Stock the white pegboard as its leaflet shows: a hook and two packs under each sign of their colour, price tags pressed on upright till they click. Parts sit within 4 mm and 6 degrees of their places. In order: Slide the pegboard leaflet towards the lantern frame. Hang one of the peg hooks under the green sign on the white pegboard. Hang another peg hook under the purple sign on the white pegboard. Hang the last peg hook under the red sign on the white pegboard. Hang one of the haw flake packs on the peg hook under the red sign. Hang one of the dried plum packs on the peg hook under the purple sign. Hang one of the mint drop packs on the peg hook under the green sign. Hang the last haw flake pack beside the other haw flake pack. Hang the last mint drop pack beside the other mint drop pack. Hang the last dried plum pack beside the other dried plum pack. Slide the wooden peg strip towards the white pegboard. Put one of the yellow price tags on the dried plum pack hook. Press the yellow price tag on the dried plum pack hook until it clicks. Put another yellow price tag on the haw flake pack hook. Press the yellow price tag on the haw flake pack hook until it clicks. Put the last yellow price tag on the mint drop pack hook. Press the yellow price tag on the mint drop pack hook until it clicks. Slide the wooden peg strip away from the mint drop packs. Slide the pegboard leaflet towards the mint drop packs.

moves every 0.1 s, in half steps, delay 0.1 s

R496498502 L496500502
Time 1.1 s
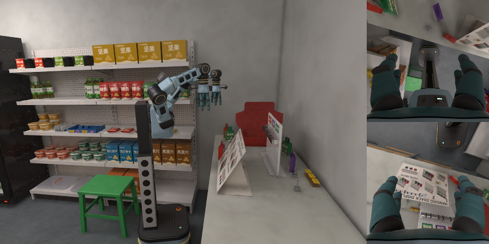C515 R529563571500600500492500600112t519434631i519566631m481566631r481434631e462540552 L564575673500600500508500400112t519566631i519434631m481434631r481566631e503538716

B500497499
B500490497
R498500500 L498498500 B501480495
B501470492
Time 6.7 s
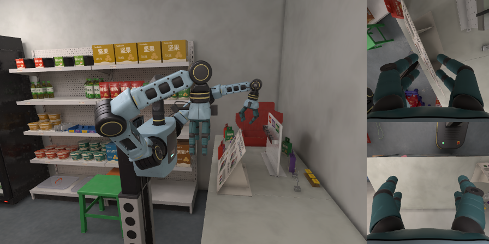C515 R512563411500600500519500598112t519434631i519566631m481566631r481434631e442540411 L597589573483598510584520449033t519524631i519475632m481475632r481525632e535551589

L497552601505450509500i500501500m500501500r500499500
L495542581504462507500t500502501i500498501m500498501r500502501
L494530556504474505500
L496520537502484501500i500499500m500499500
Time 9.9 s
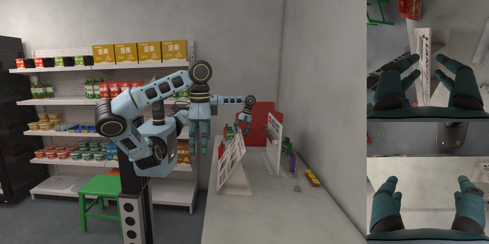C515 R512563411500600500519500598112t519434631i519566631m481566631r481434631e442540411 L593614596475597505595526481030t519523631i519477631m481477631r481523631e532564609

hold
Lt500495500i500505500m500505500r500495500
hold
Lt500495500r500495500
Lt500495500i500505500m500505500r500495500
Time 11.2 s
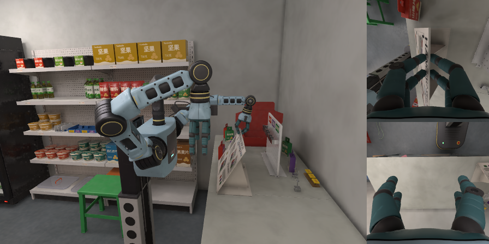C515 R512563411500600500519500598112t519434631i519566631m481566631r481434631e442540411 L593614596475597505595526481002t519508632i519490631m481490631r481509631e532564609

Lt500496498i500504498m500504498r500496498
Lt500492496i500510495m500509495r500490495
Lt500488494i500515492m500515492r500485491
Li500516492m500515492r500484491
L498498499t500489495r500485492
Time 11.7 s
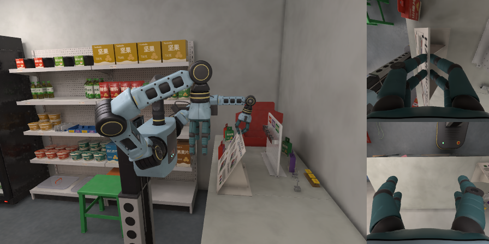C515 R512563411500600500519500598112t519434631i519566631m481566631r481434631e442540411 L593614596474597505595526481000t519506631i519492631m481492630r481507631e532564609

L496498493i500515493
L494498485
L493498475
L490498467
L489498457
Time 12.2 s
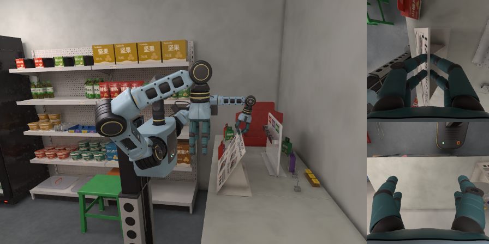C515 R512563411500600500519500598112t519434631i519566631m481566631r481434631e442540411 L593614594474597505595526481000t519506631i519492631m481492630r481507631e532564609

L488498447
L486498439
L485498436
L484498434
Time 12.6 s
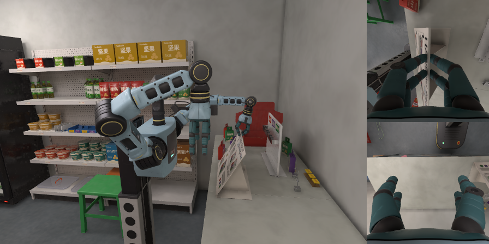C515 R512563411500600500519500598112t519434631i519566631m481566631r481434631e442540411 L591614587475597506595526480000t519506631i519492630m481492630r481506631e533563608

L484498432
L484498432
L484498432
L484498434e511486474
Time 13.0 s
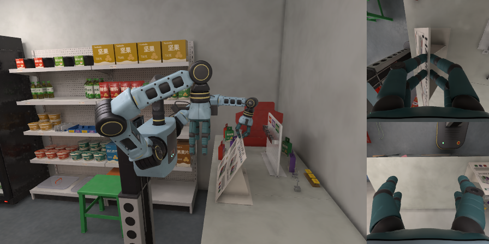C515 R512563411500600500519500598112t519434631i519566631m481566631r481434631e442540411 L589614575474597506595526480000t519506631i519492630m481492630r481506631e534562605

L484498434
L486498433
L486498431
L484498434
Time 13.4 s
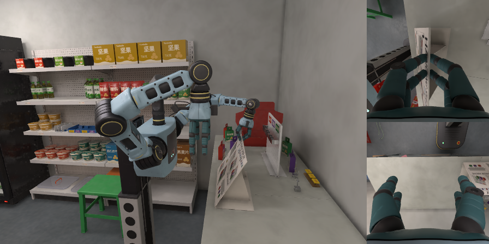C515 R512563411500600500519500598112t519434631i519566631m481566631r481434631e442540411 L586614563474597506595526481000t519506631i519492630m481492630r481506631e536560601

L484498434
L484498434
L484498434
L484498434
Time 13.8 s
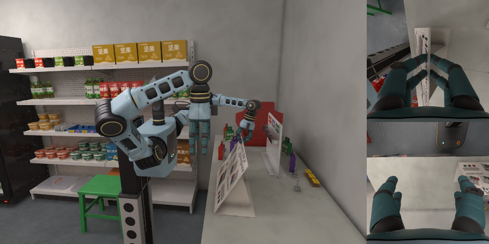C515 R512563411500600500519500598112t519434631i519566631m481566631r481434631e442540411 L584614552474596506595526481000t519506631i519492630m481492630r481506631e538559596

L484498434
L484500434
L484498434e510490455
L486498433
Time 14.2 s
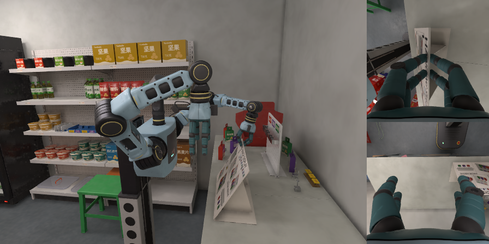C515 R512563411500600500519500598112t519434631i519566631m481566631r481434631e442540411 L582614540474596506594526481000t519506631i519492630m481492630r481506631e540558590

L486498433
L486500433
L485498436
L485498436
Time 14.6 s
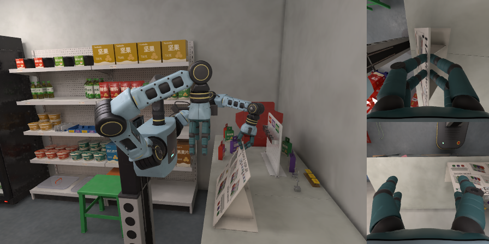C515 R512563411500600500519500598112t519434631i519566631m481566631r481434631e442540411 L580614528474596506594526481000t519506631i519492630m481492630r481506631e541557582

L485498436
L484498434
L484498434
L484500434
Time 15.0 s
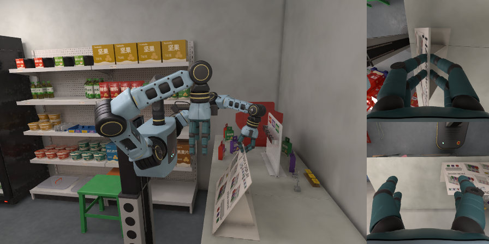C515 R512563411500600500519500598112t519434631i519566631m481566631r481434631e442540411 L577614517474596506594526481000t519506631i519492630m481492630r481506631e543557573

L485500436
L485500436
L485498436
L484498434
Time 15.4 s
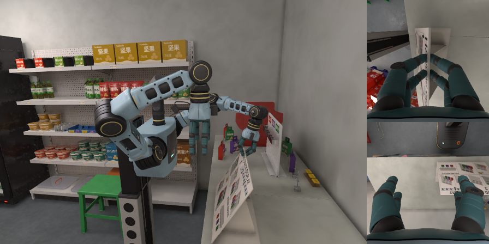C515 R512563411500600500519500598112t519434631i519566631m481566631r481434631e442540411 L575614506474596506594526480000t519506631i519492630m481492630r481506631e543558564

L485498436
L486498438
L485500444
L487500458
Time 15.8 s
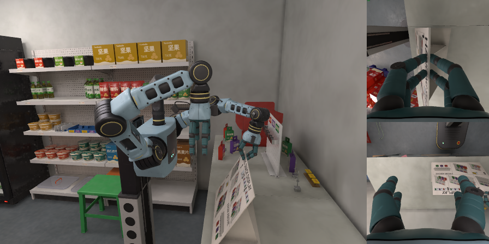C515 R512563410500600500519500598112t519434631i519566631m481566631r481434631e442540411 L573614496474596506594527480000t519506631i519492630m481492630r481506631e543561554

L492498473
L496498487
hold
hold
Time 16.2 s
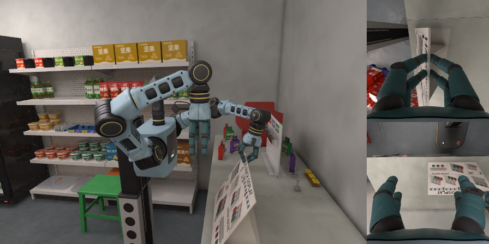C515 R512563410500600500519500598112t519434631i519566631m481566631r481434631e442540411 L571614488474596506594526481000t519506631i519492630m481492630r481507631e542562548

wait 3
L497498505
hold
hold
L499498504
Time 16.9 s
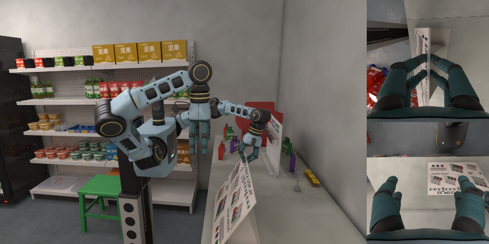C515 R512563410500600500519500598112t519434631i519566631m481566631r481434631e442540411 L571614488474596505595526480000t519506631i519492630m481492630r481507631e542562548

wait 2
Lt500495498i500508497m500507497r500492497
Lt500500501i500499500m500501500r500501500
Lt500502500i500498500m500498500r500502500
Lt500504500i500496500m500496500r500504500
Lt500511499i500490500m500489500r500510500
Lt500517499i500485500m500484500r500514500
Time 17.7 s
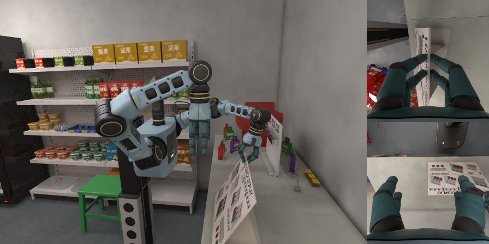C515 R512563411500600500519500598112t519434631i519566631m481566631r481434631e442540411 L571614488474597505595526481002t519508632i519490631m481490631r481509631e542562548

Lt500512500i500489500m500489500
Lt500506500i500494500
Lm500499500
hold
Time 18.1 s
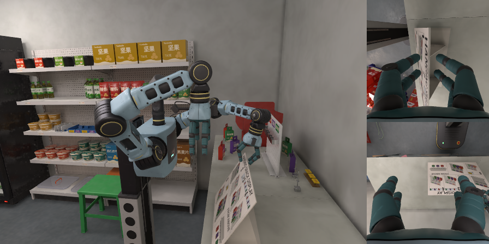C515 R512563411500600500519500598112t519434631i519566631m481566631r481434631e442540411 L571614488474597505595526481029t519523631i519478631m481477631r481521631e542562548

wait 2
L504474501t500497499i500504499m500503499r500496499
L509448503t500491497i500514496m500514496r500485495
L513422517t500496499i500506499m500505499r500494499
L511414536t500490497i500515495m500515495r500485495
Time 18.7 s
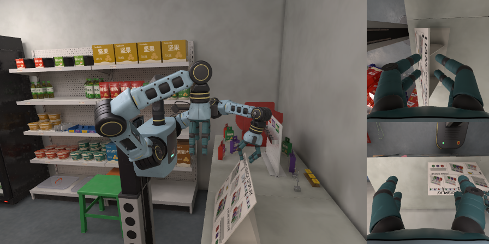C515 R512563411500600500519500598112t519434631i519566631m481566631r481434631e442540411 L572611488474597505595526481023t519520630i519481630m481480630r481519630e541562547

L509424566t500504502i500494502m500495502r500506502e492462536
L505444588t500504502
L505466593m500491503r500510503
L506482582
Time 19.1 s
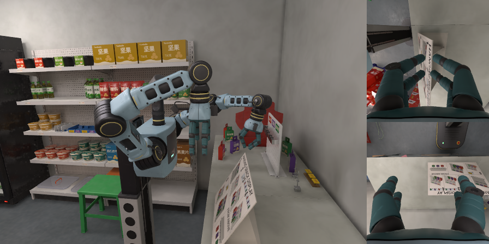C515 R512563410500600500519500598112t519434631i519566631m481566631r481434631e442540411 L575598496475597505595526481018t519518630i519484630m481484629r481515629e540556552

L505492559
L503496539
L500498521500502500500
hold
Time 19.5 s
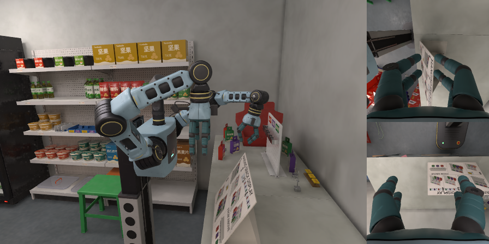C515 R512563411500600500519500598112t519434631i519566631m481566631r481434631e442540411 L576596507475597505595526481024t519520631i519480631m481480631r481520631e540553562

hold
hold
B500500499
B499503491
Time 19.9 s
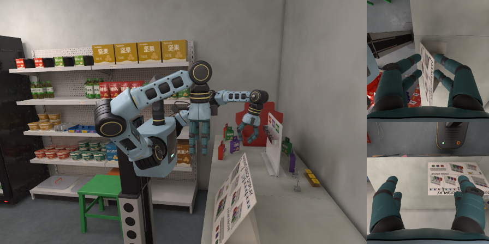C515 R512563411500600500519500598112t519434631i519566631m481566631r481434631e442540411 L576596508475597505594526480024t519520631i519480631m481480631r481520631e540553563

B499507476
B498513459
L496498506500500500500 B498517445
B498520434
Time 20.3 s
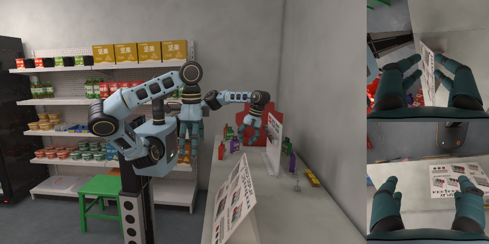C515 R503564409500600500527500596112t519434631i519566631m481566631r481434631e436540415 L575596502475597507592526472024t519520631i519480631m481480631r481520631e543553561

L498498505 B498521429
B497522429
B497520435
B498517445
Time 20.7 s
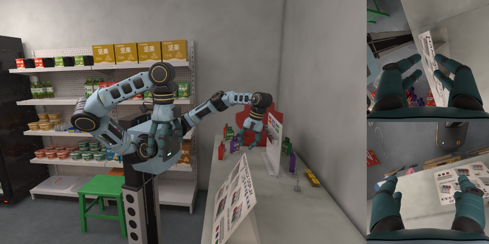C515 R482563411500600500545500589112t519434631i519566631m481566631r481434631e417540429 L571596487477597512585526454024t519520631i519480631m481480631r481520631e551553551

B499512459
B499507475
B499503488
B498504485
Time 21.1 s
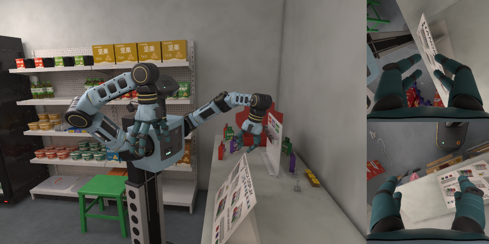C515 R472563414500600500555500584112t519434631i519566631m481566631r481434631e407540439 L568596480478597514580526446024t519520631i519480631m481480631r481520631e555553544

B495508470
B492513453
R496496511 B491517440
B490519432
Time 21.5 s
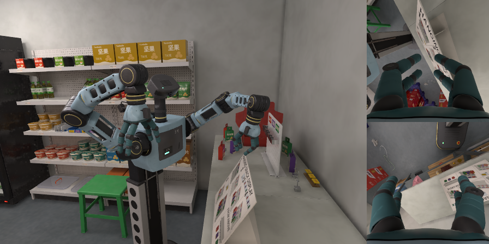C515 R463564415500600500561500579112t519434631i519566631m481566631r481434631e400540448 L564596474479596516575526440024t519520631i519480631m481480631r481520631e556553540

B489520429
B490519431
B491517438
B493513450
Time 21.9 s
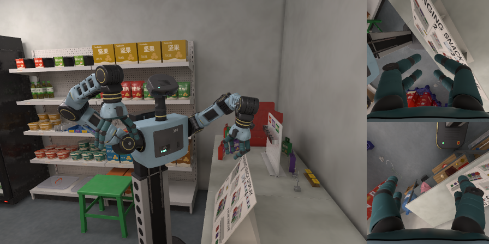C515 R439563428500600500577500564112t519434631i519566631m481566631r481434631e386540469 L550595463484597520560526425024t519520631i519480631m481480631r481520631e557553529

B495509465
B497505482
hold
hold
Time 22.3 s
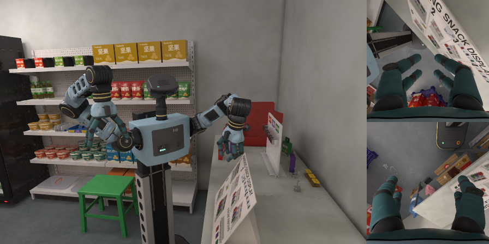C515 R430563434500600500582500557112t519434631i519566631m481566631r481434631e380540482 L544596459485597522554526420024t519520631i519480631m481480631r481520631e557553523

hold
hold
hold
hold
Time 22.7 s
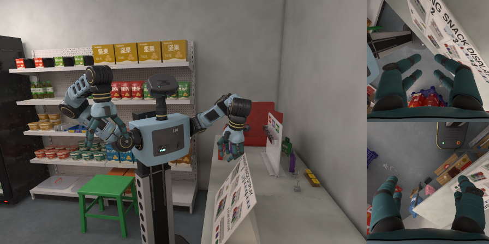C515 R430563434500600500582500557112t519434631i519566631m481566631r481434631e380540482 L544596459485597522554526420024t519520631i519480631m481480631r481520631e557553523

hold
hold
L521504519498504499500
L546506540498508499500
L580510561495516497500
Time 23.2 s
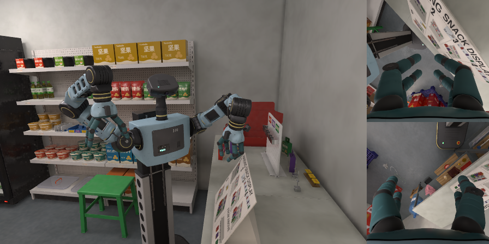C515 R430564433500600500582500557112t519434631i519566631m481566631r481434631e380540482 L545596459486597521553526419024t519520631i519480631m481480631r481520631e557553524

L604512572493522496500
L624512577491530495500
L636512576491536495500
L643516571491540495500e550516574
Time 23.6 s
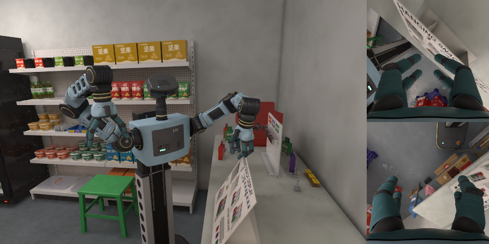C515 R430563434500600500582500557112t519434631i519566631m481566631r481434631e380540482 L561598470490598519544522413024t519520631i519480631m481480631r481520631e568553535

L647520569489540496500e545520571
L648526567489542496500
L647530569489540496500
L645538568489540496500
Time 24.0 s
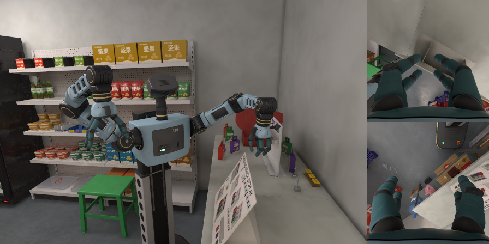C515 R430563434500600500582500557112t519434631i519566631m481566631r481434631e380540482 L586601480495599514523515404024t519520631i519480631m481480631r481520631e576556548

L642548570489538496500
L636558572490536497500
L633564574490534497500
L627572576492530498500e519540536
